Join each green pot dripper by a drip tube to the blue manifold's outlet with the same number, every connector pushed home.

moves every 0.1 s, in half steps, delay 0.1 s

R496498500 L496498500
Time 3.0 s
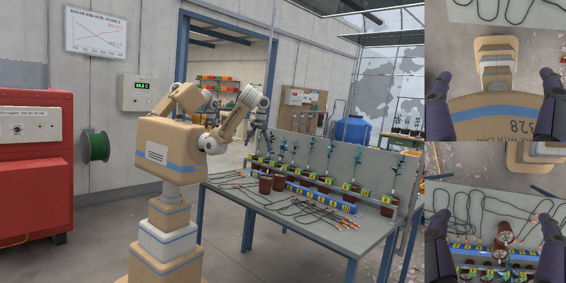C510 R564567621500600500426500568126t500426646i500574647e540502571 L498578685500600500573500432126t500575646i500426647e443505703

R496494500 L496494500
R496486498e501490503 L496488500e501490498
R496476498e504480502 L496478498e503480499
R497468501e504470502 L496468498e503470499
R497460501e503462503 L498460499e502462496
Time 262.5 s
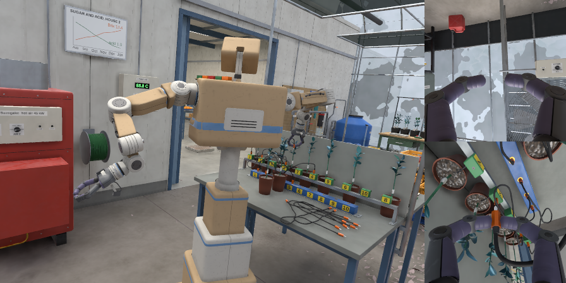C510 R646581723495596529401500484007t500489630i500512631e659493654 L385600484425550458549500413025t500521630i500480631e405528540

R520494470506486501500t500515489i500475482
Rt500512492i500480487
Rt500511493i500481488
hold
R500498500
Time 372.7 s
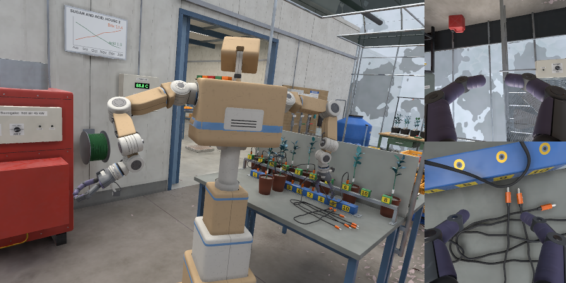C510 R674631637529594518553500415076t500454646i500546647e663513643 L385600484425551458549500413025t500521630i500480631e405527540

R502536501514480482500
hold
R497500503
hold
R501502503
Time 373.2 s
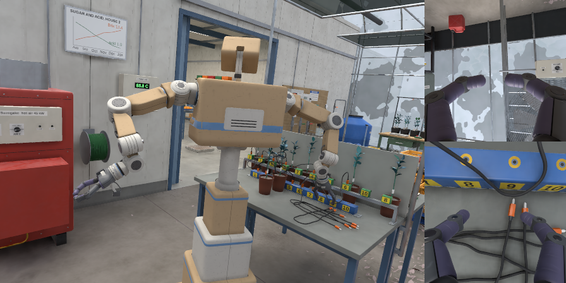C510 R675639637537587533566500425076t500454646i500546647e663526631 L385600484425551458549500413025t500521630i500480631e405527540

R506514505
R508526510
R505530509
R500526504
R498522504
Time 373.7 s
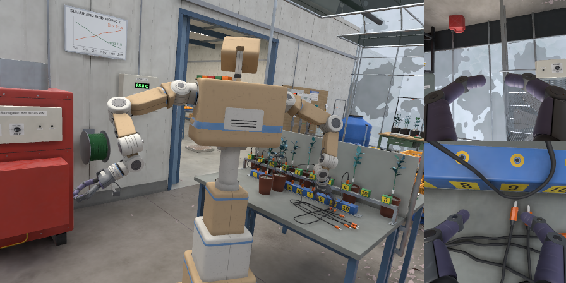C510 R677644639537587533566500425076t500454646i500546647e662530629 L385600484425551458549500413025t500521630i500480631e405527540

R499518502
R499514502
R497510501
R496504505
R490502508
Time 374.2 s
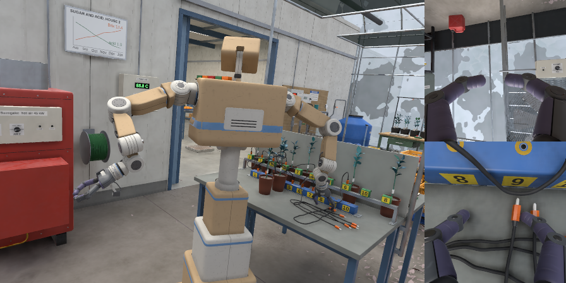C510 R676649639537587533566500425076t500454646i500546647e660534627 L385600484425551458549500413025t500521630i500480631e405527540

R479502517
R468500527t500502500i500496500e500502500
R463500534t500510500i500482499
R467500529t500519498i500470496
R480492515t500516498i500472496
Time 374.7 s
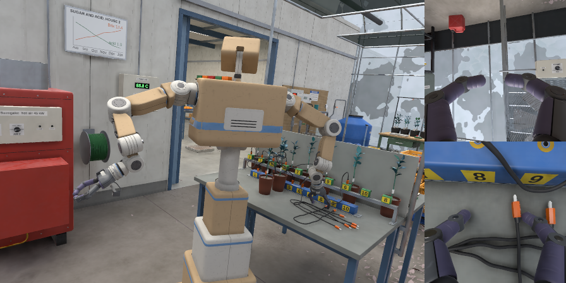C510 R671649643538587533566500425071t500458646i500545646e660534628 L385600484425551458549500413025t500521630i500480631e405527540

R495482498501500498500t500504500i500490499
R502472481509494489500t500484502i500521503
R503466469519488482500i500525503
R504468467522488479500
R504474471520490480500
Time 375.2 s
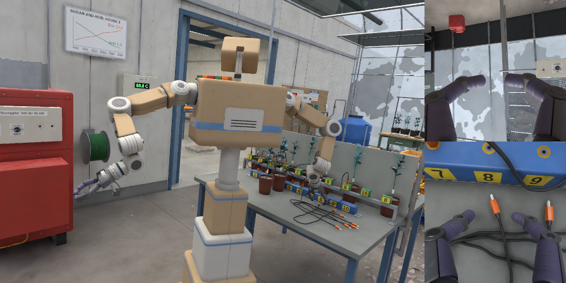C510 R669644642542582540569500428062t500458647i500537647e659536624 L385600484425550458549500413025t500521630i500480631e405527540

R503484484513494486500
hold
hold
hold
R502502510504492495500t500504496i500494494
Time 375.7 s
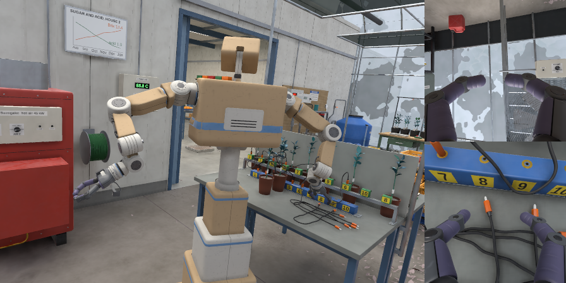C510 R669641638547573549573500431074t500455647i500545646e656541617 L385600484425551458549500413025t500521630i500480631e405527540

R505508518510482492500t500509491i500488486
R509516524514476489500t500511485i500487485
R510520526516474488500t500511487i500489489
R509524528516474488500t500508492i500490496
R508526526515478491500i500490499
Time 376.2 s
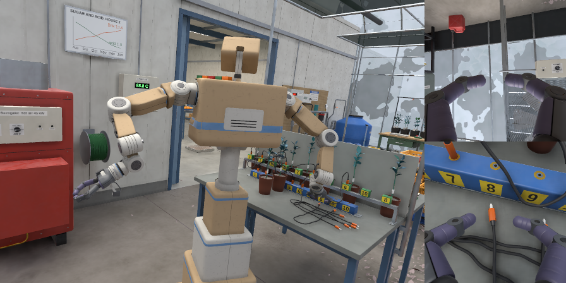C510 R671644643543564564583500444048t500467633i500531632e650549611 L385600484425551458549500413025t500521630i500480631e405527540

R507530518509486495500t500503499i500495500
R504528511t500504500i500495500
R502524505500500500500t500506500
R502516501t500505499i500497499
R502508501t500511496i500486493
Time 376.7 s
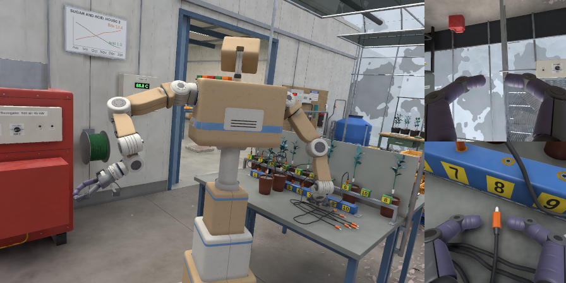C510 R672651647537557573589501454030t500475630i500521631e638560607 L385600484425551458549500413025t500521630i500480631e405527540

Rt500500499i500497499
Rt500507497i500487494
Rt500498502i500507503
Rt500499502i500507503
hold
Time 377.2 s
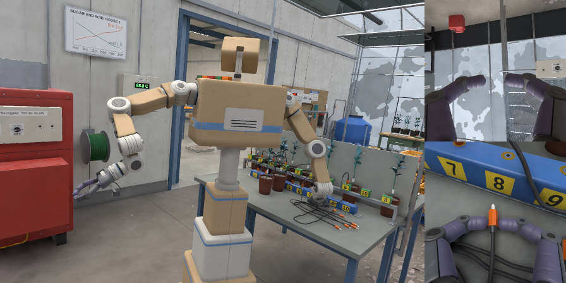C510 R672653647538558573589501453012t500482627i500511626e636561606 L385600484425551458549500413025t500521630i500480631e405527540

hold
R501500503t500499501
Rt500499501
Ri500501501
Rt500499501
Ri500502501
Rt500505501i500496501
hold
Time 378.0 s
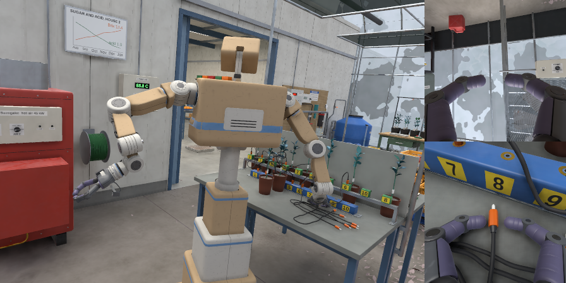C510 R672652647538557573589501453023t500480630i500519630e636561606 L385601484425551458549500413025t500521630i500480631e405527540

Ri500495500
R501502503t500503500i500495500
Rt500503500i500495500
Ri500495500
Rt500503500i500495500
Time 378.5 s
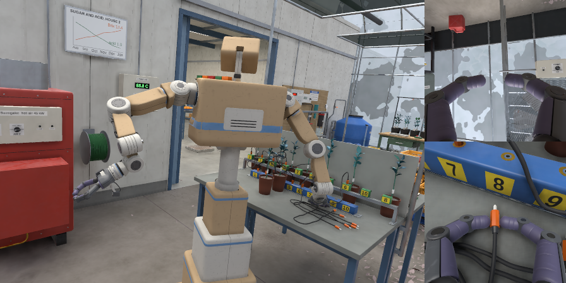C510 R672652647538557573589501453011t500486630i500513631e636561606 L385601484425551458549500413025t500521630i500480631e405527540

Rt500507495i500487492
Rt500515489i500476482
Rt500521483i500469472
R499496502
R501490503t500522484i500468473
R504478506t500520485i500469474
R504466511t500517488i500473479
